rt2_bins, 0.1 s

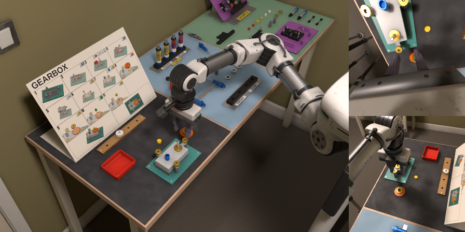R 604 275 80, 0 -1 -100, 98 21 0, 37. Camera -7 815 952, 55 -45 -70, -64 -77 0

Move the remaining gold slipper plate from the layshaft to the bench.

0 121 139 124 128 128 128 168
